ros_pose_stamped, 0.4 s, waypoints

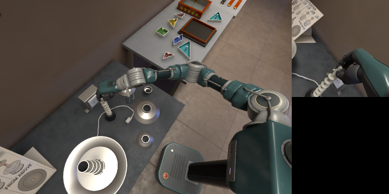R 674 -76 260, 25 20 -95, 90 32 30, 0, tips 16 44 123, 22 65 127, 5 52 123, -10 40 66, -21 39 60. Base. Camera 418 161 898, 9 -46 -88, -93 -35 8
pose: {position: {x: 0.6742, y: -0.0757, z: 0.2599}, orientation: {x: 0.563, y: 0.811, z: 0.154, w: 0.046}}
gripper: {position: 0.0000}
thumb: {thumb_x: 0.0155, thumb_y: 0.0439, thumb_z: 0.1231}
index: {index_x: 0.0218, index_y: 0.0649, index_z: 0.1270}
middle: {middle_x: 0.0045, middle_y: 0.0520, middle_z: 0.1227}
ring: {ring_x: -0.0099, ring_y: 0.0401, ring_z: 0.0664}
little: {little_x: -0.0212, little_y: 0.0392, little_z: 0.0601}
base: {forward: 0.0000, left: 0.0000, turn_left: 0.000}

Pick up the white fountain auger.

pose: {position: {x: 0.6742, y: -0.0760, z: 0.3118}, orientation: {x: 0.563, y: 0.811, z: 0.153, w: 0.046}}
thumb: {thumb_x: 0.0157, thumb_y: 0.0517, thumb_z: 0.1199}
index: {index_x: 0.0216, index_y: 0.0600, index_z: 0.1250}
middle: {middle_x: 0.0048, middle_y: 0.0483, middle_z: 0.1211}
ring: {ring_x: -0.0101, ring_y: 0.0401, ring_z: 0.0658}
little: {little_x: -0.0206, little_y: 0.0393, little_z: 0.0594}
base: {forward: 0.0001, left: 0.0000, turn_left: 0.000}
